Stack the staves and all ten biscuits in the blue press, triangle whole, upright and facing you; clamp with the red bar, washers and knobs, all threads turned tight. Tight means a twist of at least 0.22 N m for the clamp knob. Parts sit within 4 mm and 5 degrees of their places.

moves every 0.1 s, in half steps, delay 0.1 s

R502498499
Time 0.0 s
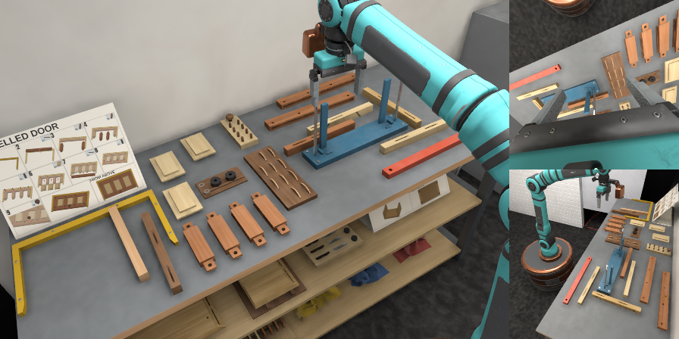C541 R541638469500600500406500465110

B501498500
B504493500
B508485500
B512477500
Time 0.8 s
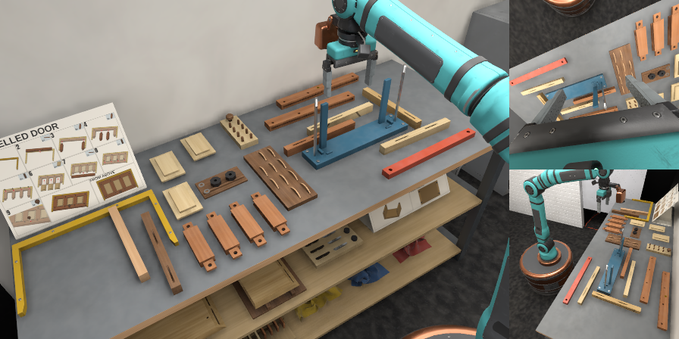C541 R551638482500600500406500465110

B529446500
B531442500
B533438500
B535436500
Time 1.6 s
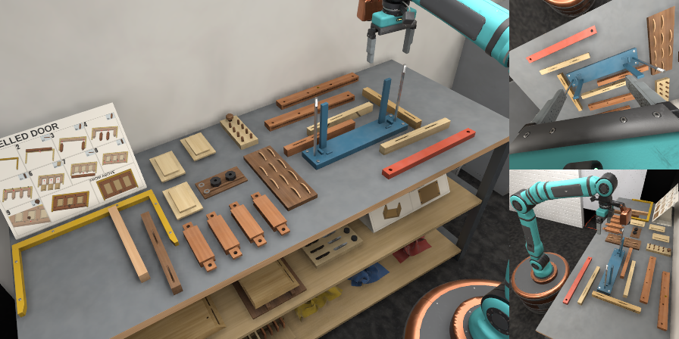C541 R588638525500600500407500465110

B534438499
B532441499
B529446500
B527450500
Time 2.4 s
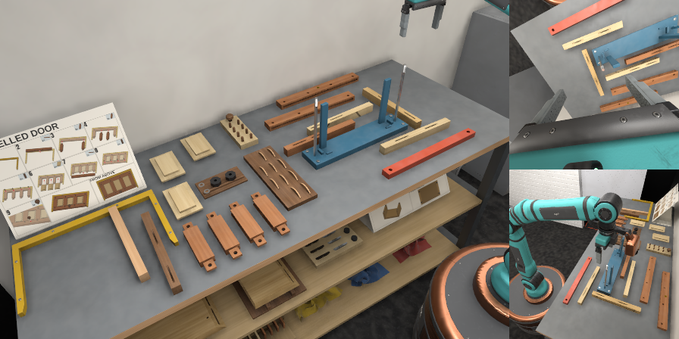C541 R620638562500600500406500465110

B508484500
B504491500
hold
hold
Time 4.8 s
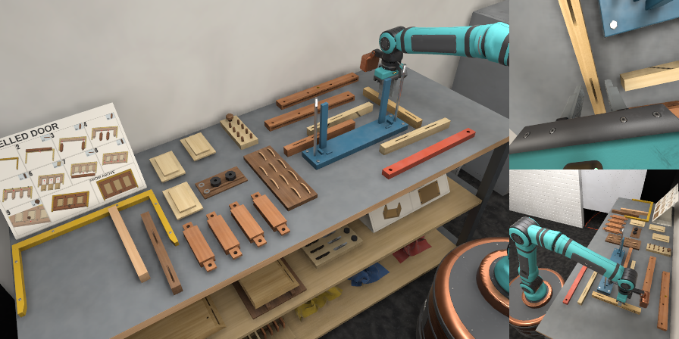C541 R612718593500600500412500453040

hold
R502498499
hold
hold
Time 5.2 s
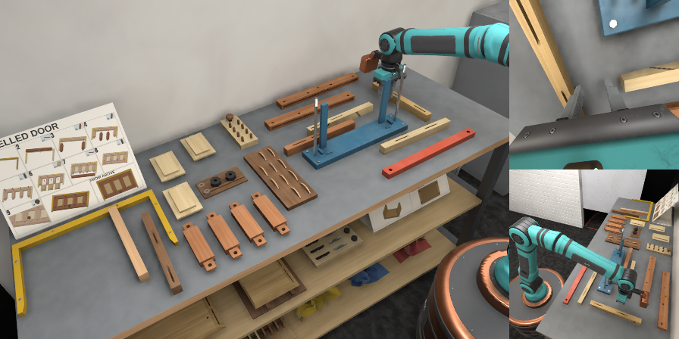C541 R611719593500600500412500453040

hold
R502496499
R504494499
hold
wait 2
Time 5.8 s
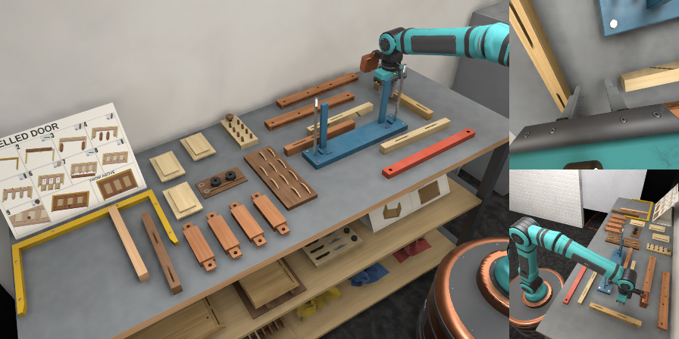C541 R612718593500600500412500453040

hold
R505486503
R513476510
R537470529
R560474547
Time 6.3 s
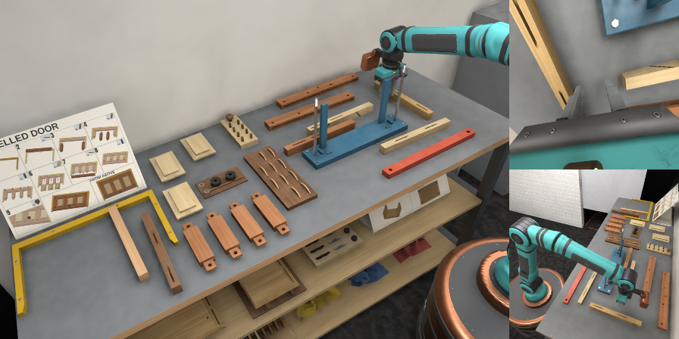C541 R613717594500600500412500453040

R575488560
R575506560
R560520547500498500500
R537526529
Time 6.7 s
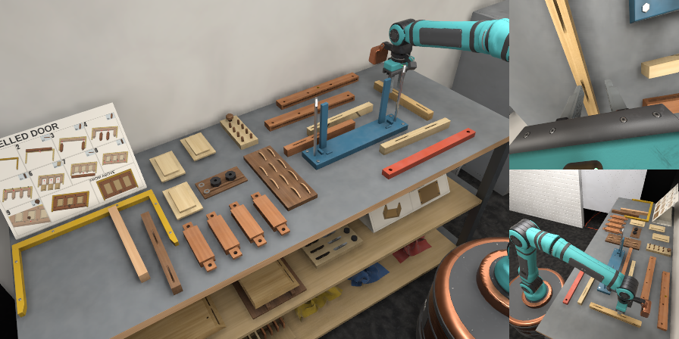C541 R623715602500600500412500453040

R520520515
hold
hold
R502498499
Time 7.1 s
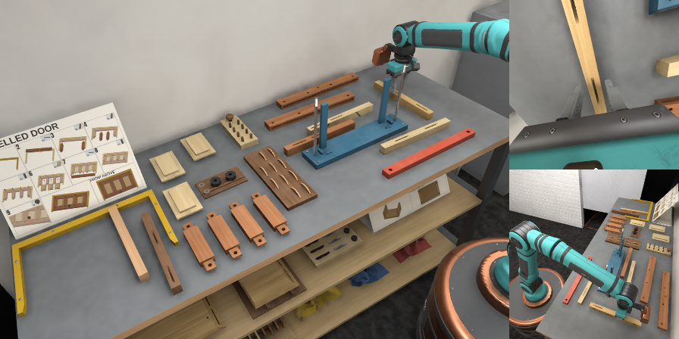C541 R627719605500600500412500452040

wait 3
R500514497
R499530498
R499542498
R500542500
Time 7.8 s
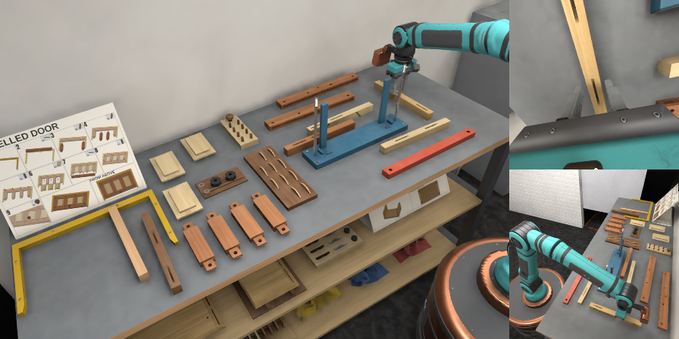C541 R627720605500600500412500452040

R502532499
R502522499500502500500
hold
hold
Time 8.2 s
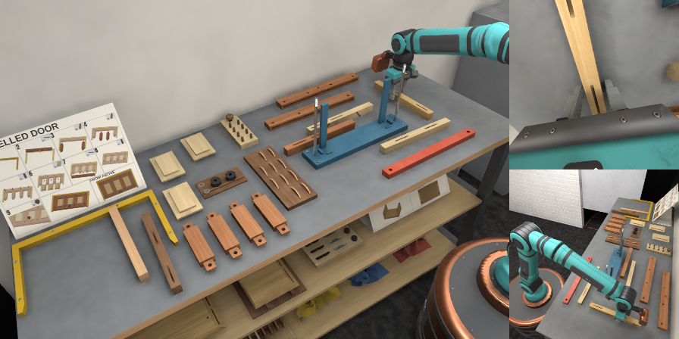C541 R627726605500600500412500452040

hold
R502498499500500500460
hold
hold
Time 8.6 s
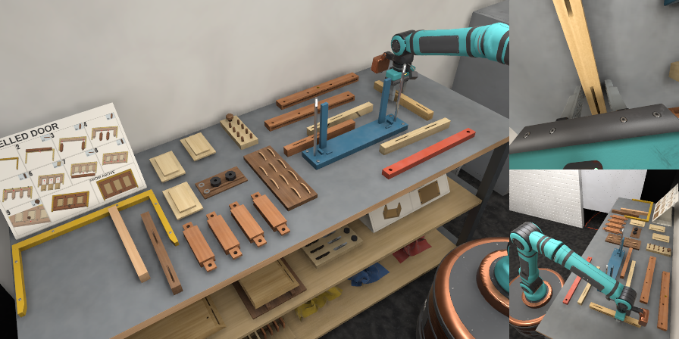C541 R627727605500600500412500453038

hold
R500494497
R500482497
R500460497
R500428500
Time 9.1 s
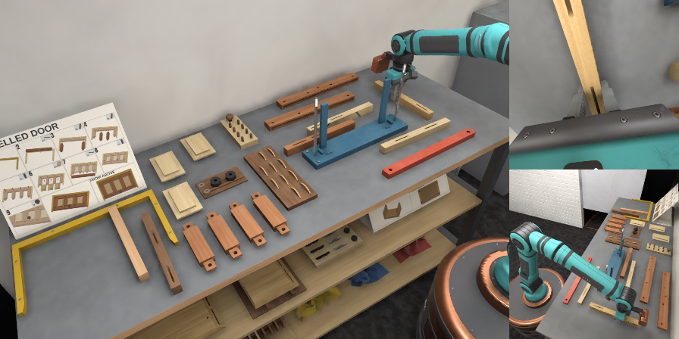C541 R627727605500600500412500453026

R500398500500502500500
R502370499500508500500
R500354497500512500500
R500344497500518500500
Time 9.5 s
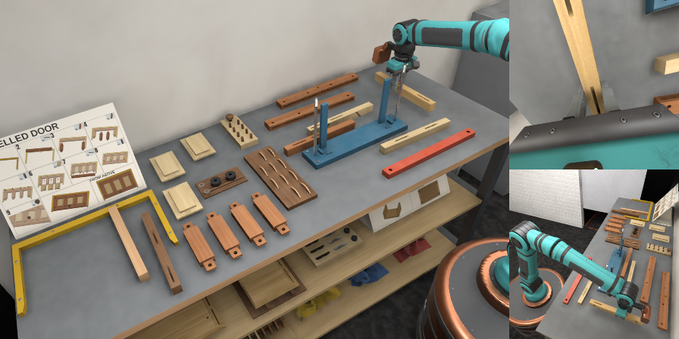C541 R626714606500600500411500454026

R500344497500520500500
R498344494500524500500
R497346487500524500500
R491348476500526500500
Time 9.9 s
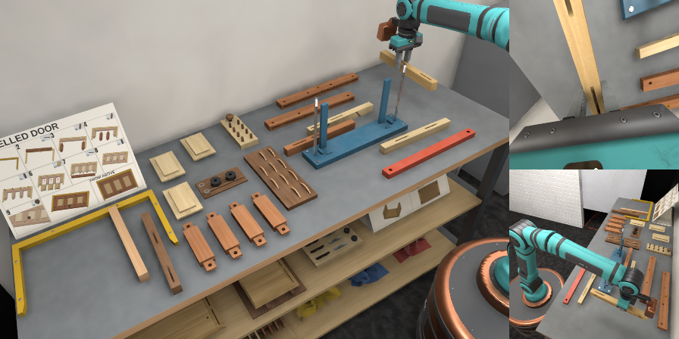C541 R626691605500600500407500463026

R483352464500528500500
R474362446500530500500
R464374428500530500500
R453396409499530498500
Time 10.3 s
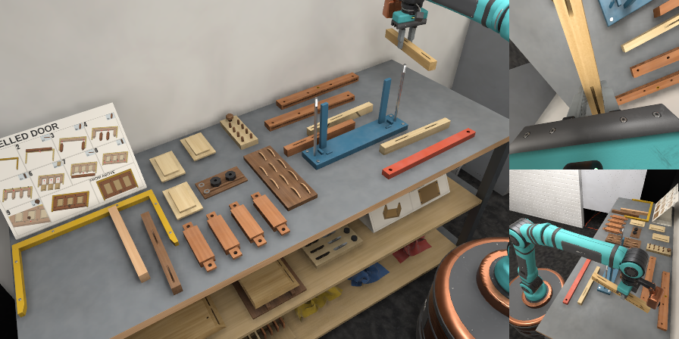C541 R624668601500600500403500477026

R443420394499532498500
R437446380500534500500
R434468373498534501500
R434488370498534501500
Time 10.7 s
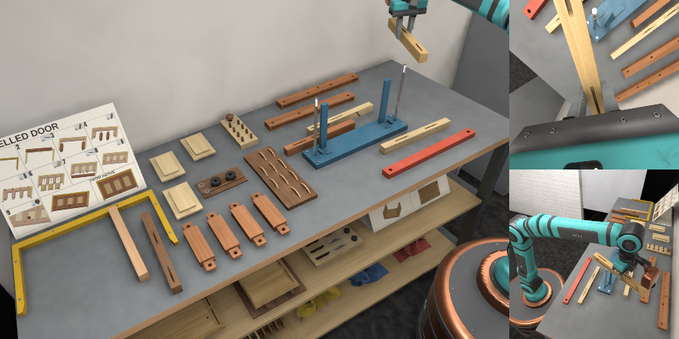C541 R616654586501600500400501495026

R433502372498534501500
R434516373498534501500
R434524373498536501500
R437532373498536501500
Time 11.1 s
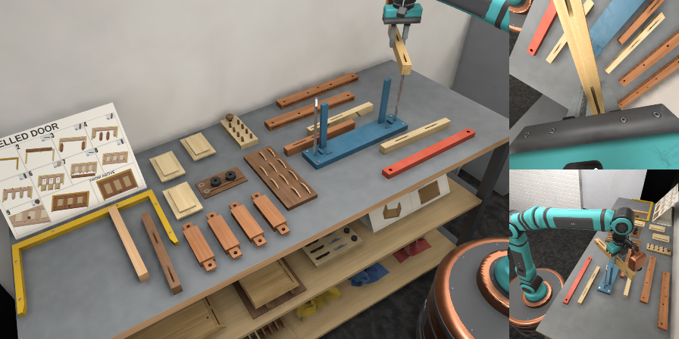C541 R605654566500600500401500513026

R436540376500536500500
R438546378500536500500
R437552380498536501500
R439558382498534501500
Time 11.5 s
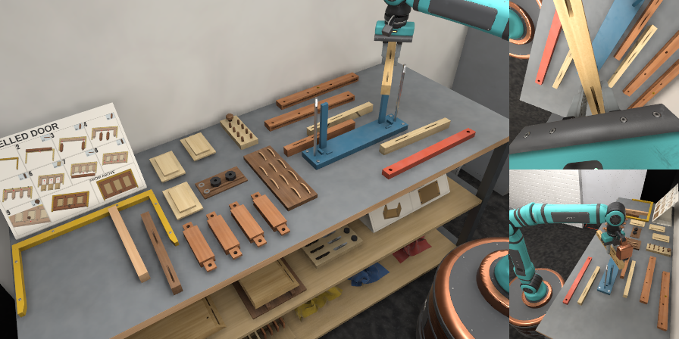C541 R595659547500600501405500533026

R440564384498534501500
R441568385498534501500
R442572387498534501500
R444576388498534501500
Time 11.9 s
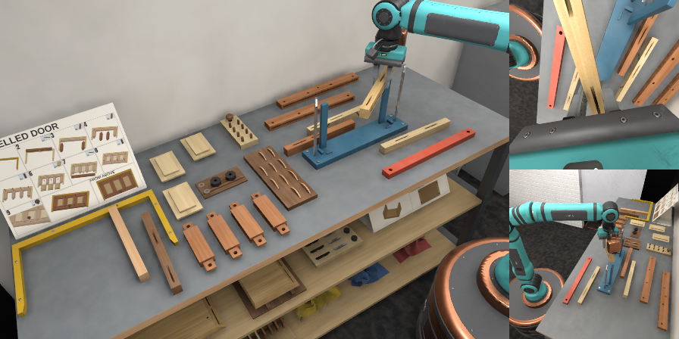C541 R585669529500600501413500550026

R444578388498534501500
R442578387498532501500
R442578387498532501500
R442580387498530501500
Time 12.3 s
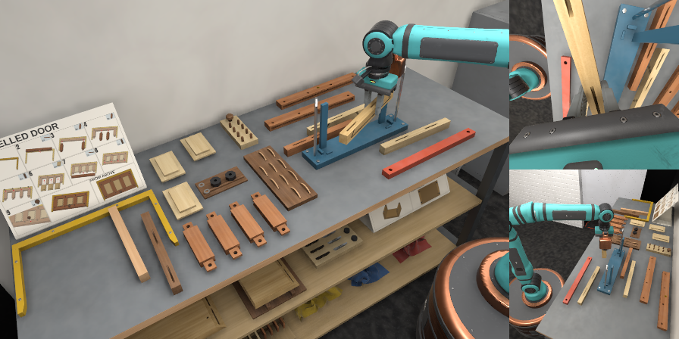C541 R576681512500600500424500565026

R442582389498530501500
R442584389498528501500
R443588391498526501500
R445592393498524501500
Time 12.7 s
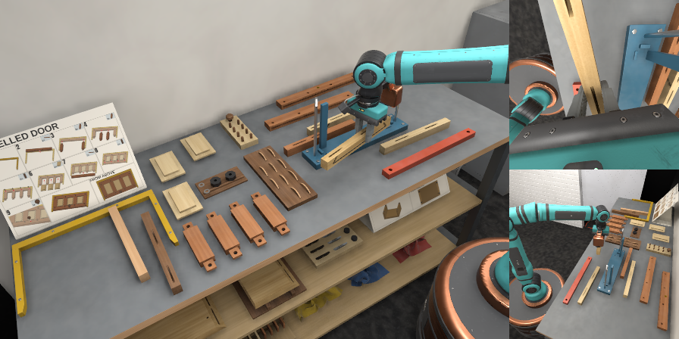C541 R567694495500600500436500577026

R447598398498522501500
R453604409498520501500
R460606424498518501500
R474598446498514501500
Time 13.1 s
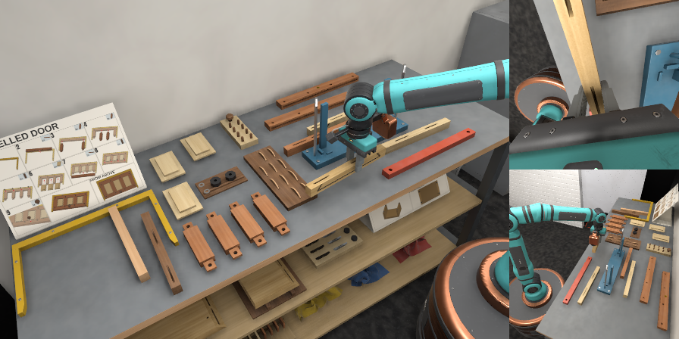C541 R558709479500600500446500584026

R486584467
R494564484
R499544493500502500500
R500524497
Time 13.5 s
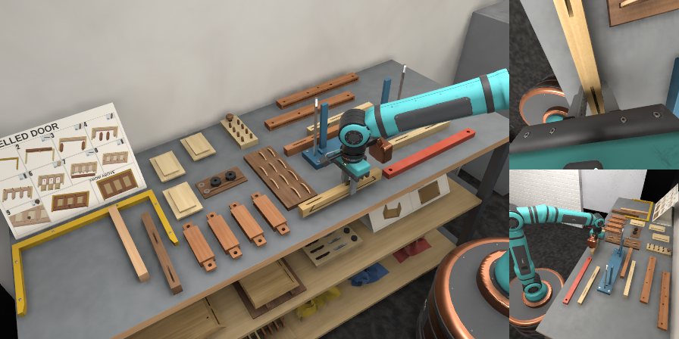C541 R555724472500600500452500588026

hold
hold
hold
hold
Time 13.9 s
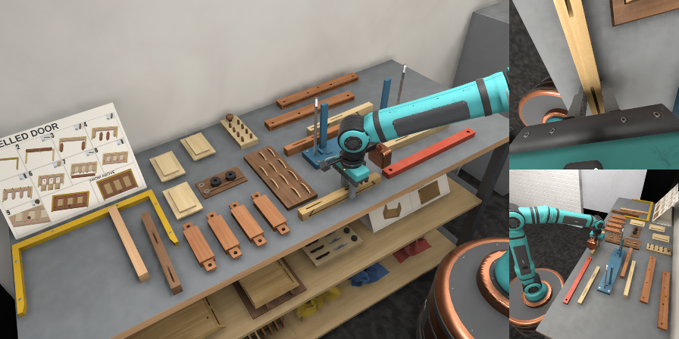C541 R555727472500600500452500588026

R503500500500500500514
hold
hold
hold
R502486499
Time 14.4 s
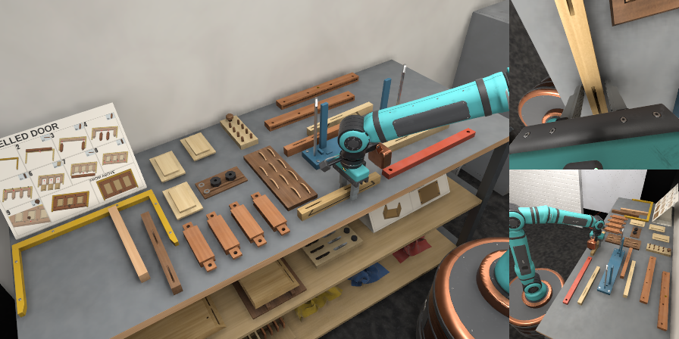C541 R555728472500600500452500588040

R502464499
R492440499500490500500
R474420500500472500500
R450420502500448500500
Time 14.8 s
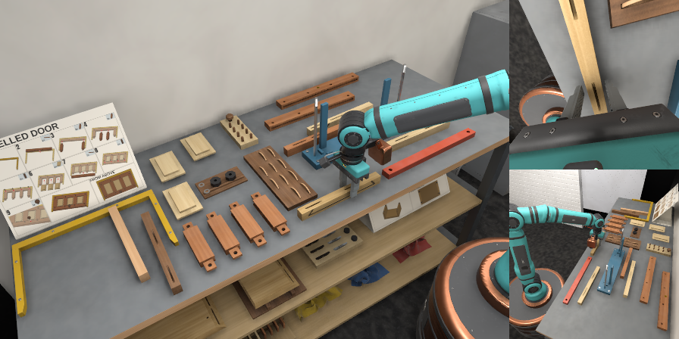C541 R554722472500600500450500587040

R430440503500428500500
R417464504500414500500
R414480503501406502500
R416490505501402502478
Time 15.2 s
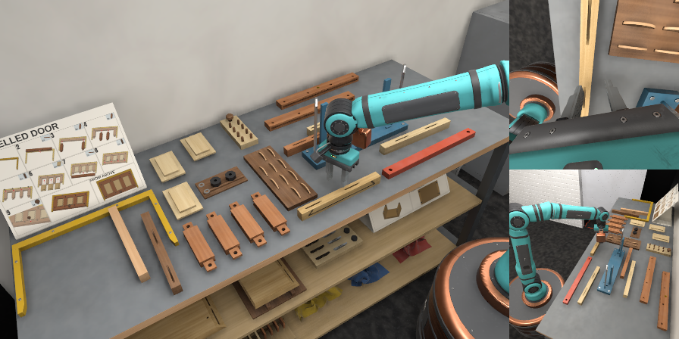C541 R543713473501600500422501562040

R417494504500402503500
R419498502498402501500
R417502504500402500500
R417508504500404500500
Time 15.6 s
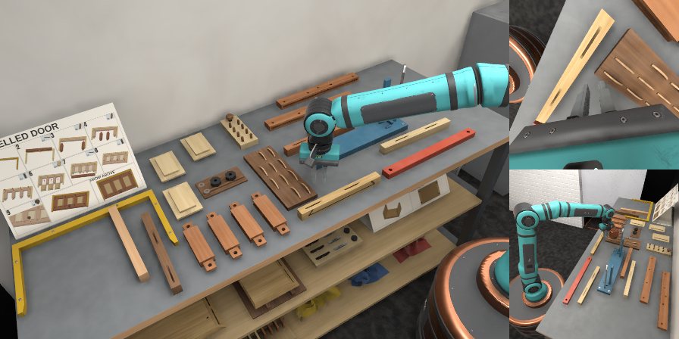C541 R530713473500600500401501514018

R414518503501406502500
R424528503500418503500
R442536502500434503500
R466534502498456501500
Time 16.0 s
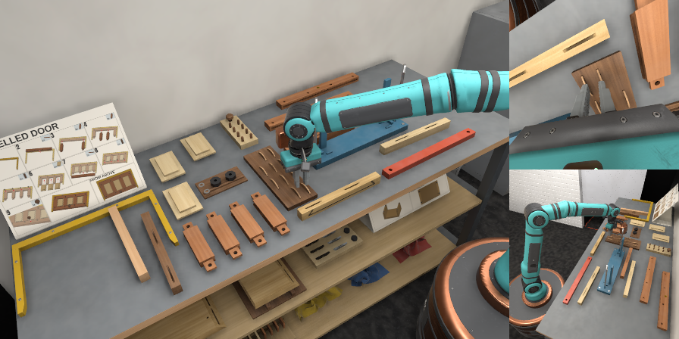C541 R517716474501600500406501466018

R483522501
hold
hold
R502498499501500502500
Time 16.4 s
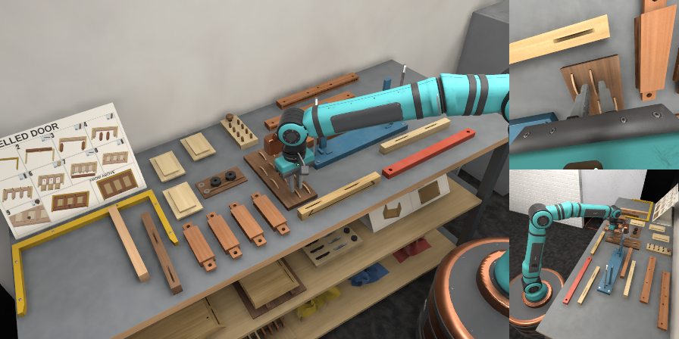C541 R514720474501600499412500452018

hold
hold
R503508500
R503520500
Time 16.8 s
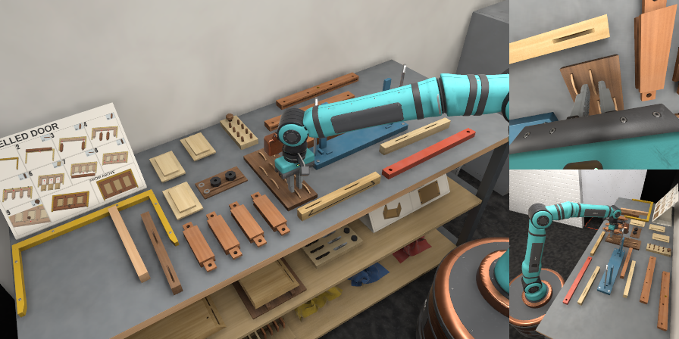C541 R514720474500600500412500452018

R503524500
R503520500
hold
hold
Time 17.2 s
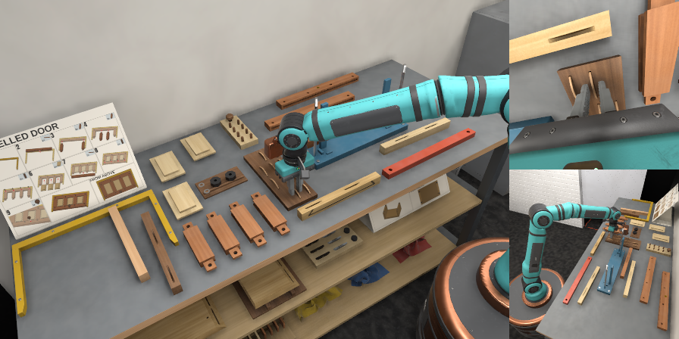C541 R514724474500600500412500452018

hold
R502498499500500500482
hold
hold
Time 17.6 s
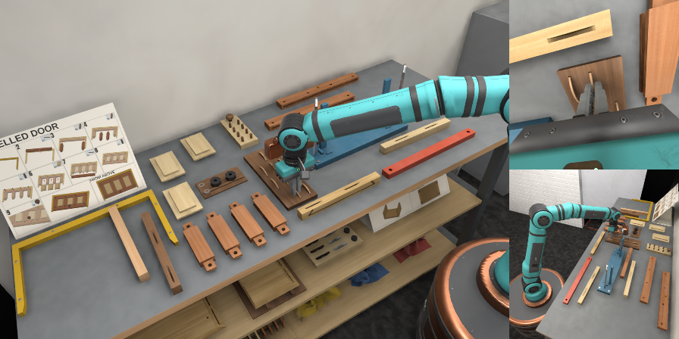C541 R514724474500600500412500453003

hold
R502494499
R502484499
R502468499500498500500
R503452497500488500500
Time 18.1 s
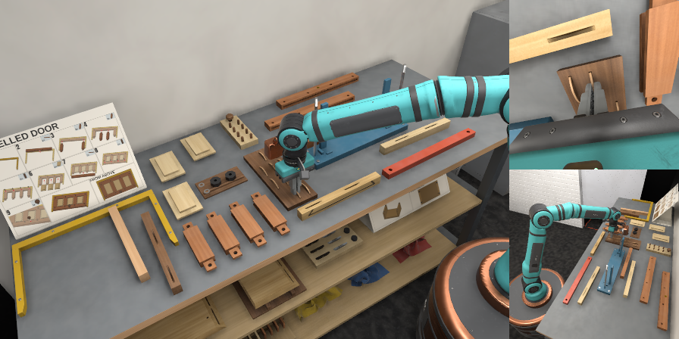C541 R514724474500600500412500453003

R505442496500476500500
R506444492500464500500
R510452490500458500500
R513460484500452500500
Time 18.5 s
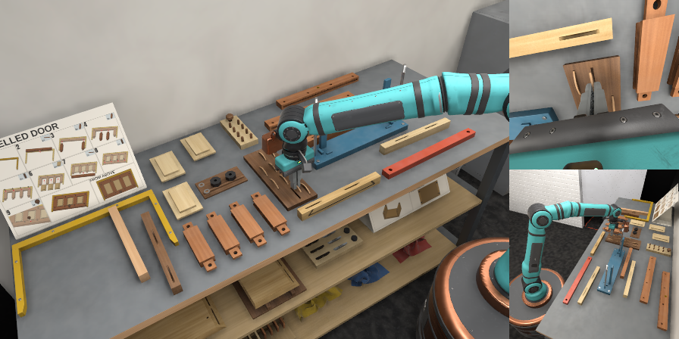C541 R514717474500600500417500444003

R513468481498450501500
R516474479498450501500
R518480478498450501500
R518484475500450500500
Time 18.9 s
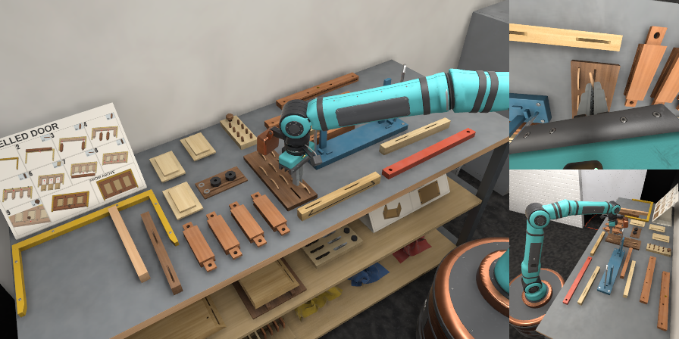C541 R516711472500600500434500424003

R518488475500448500500
R518490475500448500500
R518492475500448500500
R519494476500450500500
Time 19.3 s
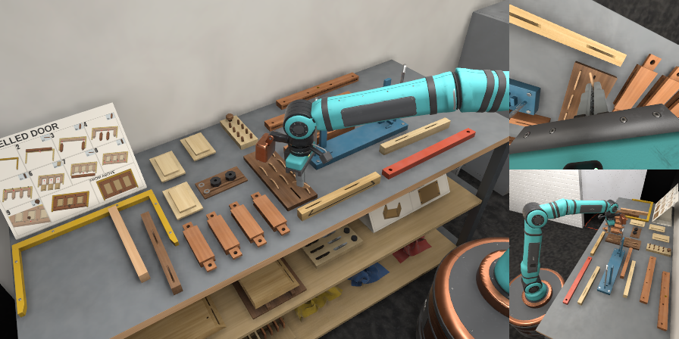C541 R518710468500600500458500409003

R519496476500450500500
R516498476500450500500
R518498475498450501500
R518500475498450501500
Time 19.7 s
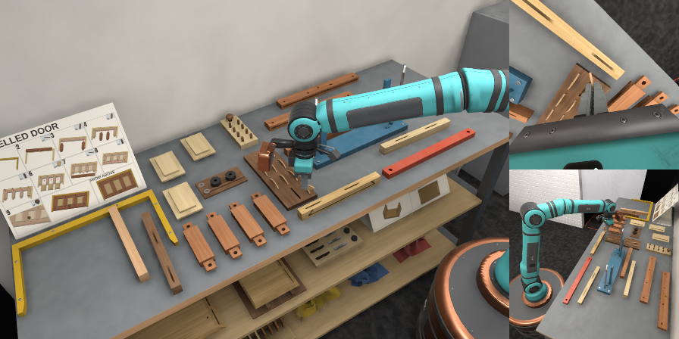C541 R521709464500600500484500401003

R520502473498450501500
R520504473500448500500
R518508475500448500500
R518516475500448500500
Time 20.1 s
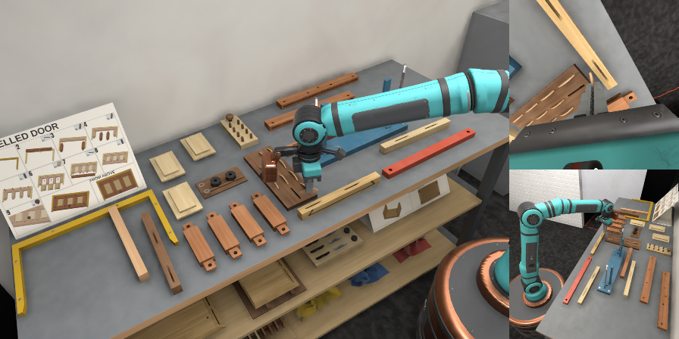C541 R523710460500600500512500401003

R516522476500450500500
R513526481500456500500
R510526487500464500500
R508520494500476500500
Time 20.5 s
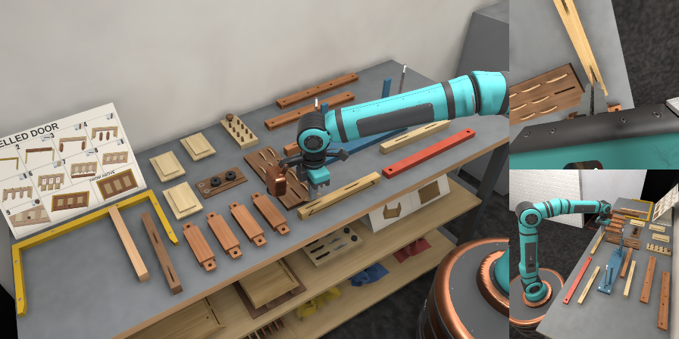C541 R525713457500600500538500408003

R505510496
hold
hold
hold
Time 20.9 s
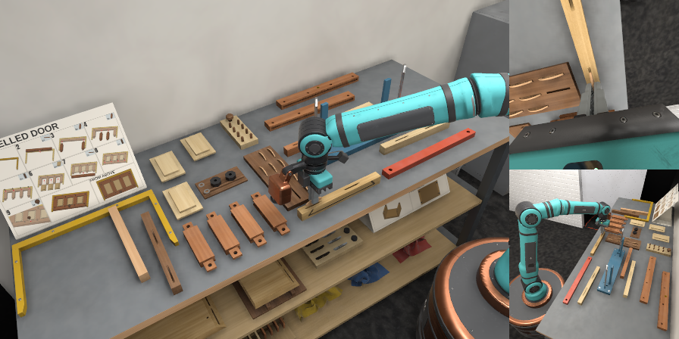C541 R526716456500600500547500412003

R501500502
R503504503
R503510503500498500500
R503514500
R502518499
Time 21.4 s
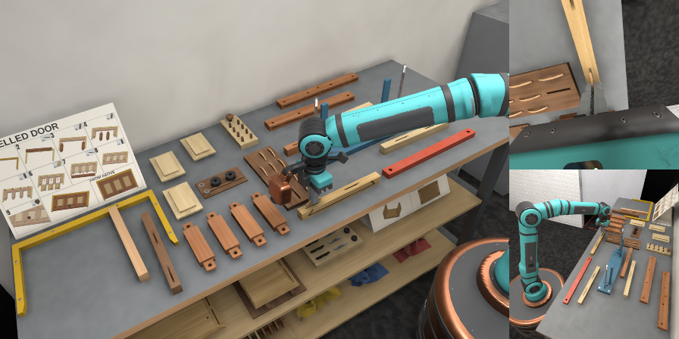C541 R526717457500600500548500412003

R502520499
hold
hold
hold
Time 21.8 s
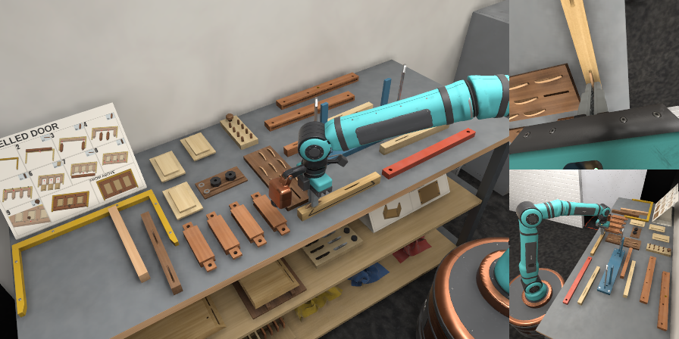C541 R526720457501600500548500412003

hold
R502498499501500502515
hold
hold
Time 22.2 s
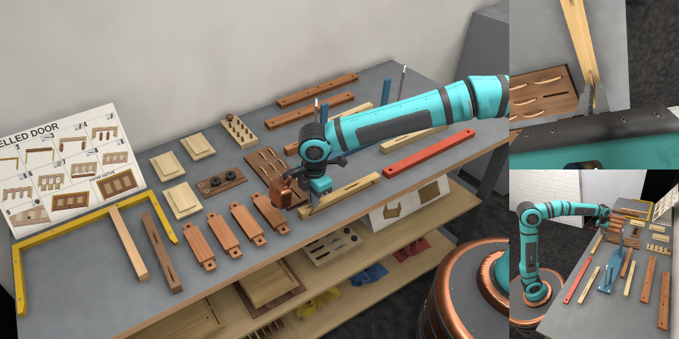C541 R526721457500600500548500412017

hold
R503494500
R501480502500498500500
R498464507500490500500
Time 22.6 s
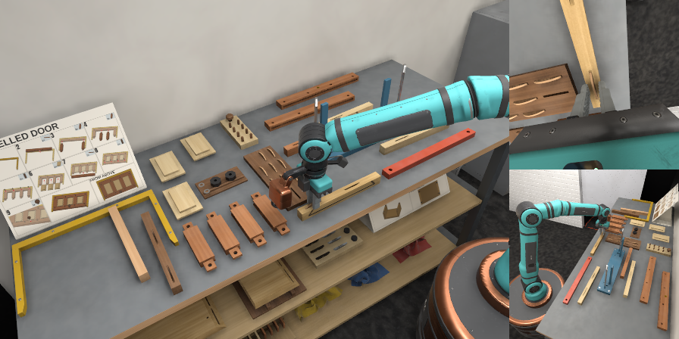C541 R526720457500600500548500412018

R485456526500468500500
R473458549500446500500
R463468565500426500500
R459480570500416500500
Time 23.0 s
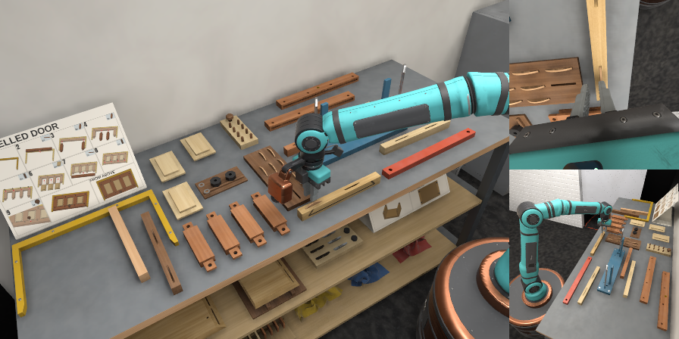C541 R523715461500600500563500422018

R461486569500410500500
R463492565500408500500
R464496563500408500500
R463498562500408500500
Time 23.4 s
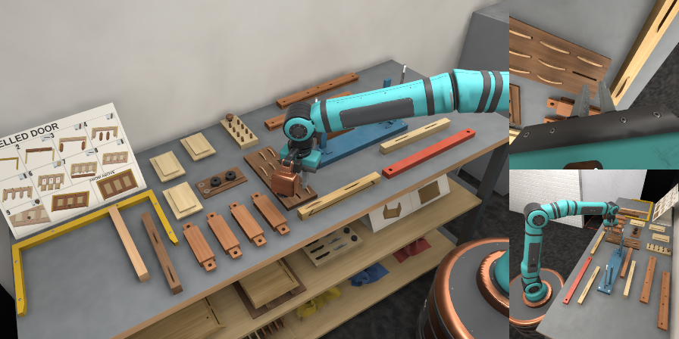C541 R517713472500600500592500460018

R463502565500408500500
R461506566500408500500
R461514566500410500500
R463524565500416500500
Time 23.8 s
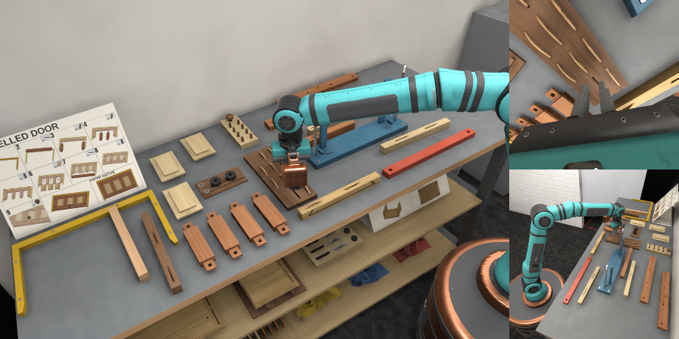C541 R510714482500600499600500509018

R470532551501432502500
R480536535501450502500
R491526518503470500500
hold
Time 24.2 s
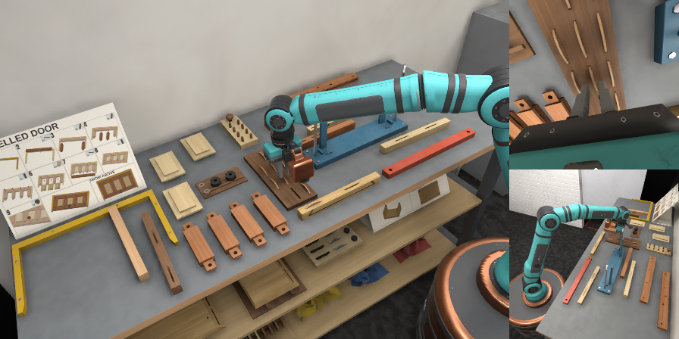C541 R506719490500600499590500544018

hold
hold
hold
R502508499
R502518499
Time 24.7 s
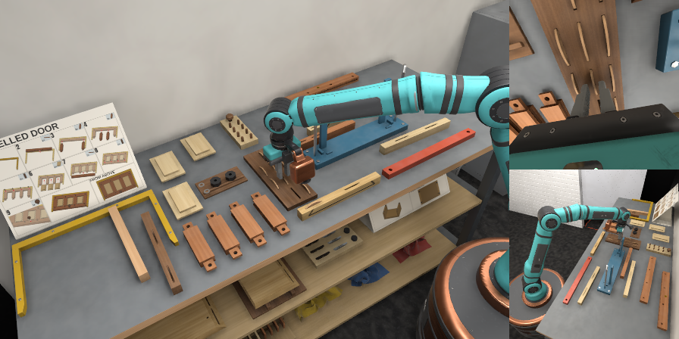C541 R505720490500600500588500548018

R502522499
R502518499
hold
hold
